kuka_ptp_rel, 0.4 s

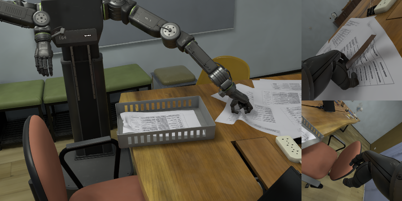R joints 122 39 -118 134 -115 71 -80, 440 -99 1020, 0 0 -100, 100 0 0, 39, tips 13 13 104, 18 65 105, 3 65 105, -10 66 102, -23 68 92. L joints 65 50 -113 24 81 -38 73, 508 684 760, 0 2 -100, -25 -97 -2, 12, tips 14 -24 91, 14 -60 92, 5 -37 62, -8 -34 55, -18 -33 50. Torso joints 711. Camera 1834 106 1536, -89 12 -44, 16 99 -5

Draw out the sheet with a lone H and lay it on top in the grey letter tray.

R: GRIP(39.8)
L: PTP_REL {A1 0.53, A2 3.01, A3 0.66, A4 4.22, A5 -0.92, A6 3.60, A7 -4.45}
L: GRIP(9.3)
L: SET_thumb({thumb_x -0.1, thumb_y -1.0, thumb_z 0.0})
L: SET_index({index_x 1.1, index_y 4.8, index_z -0.2})
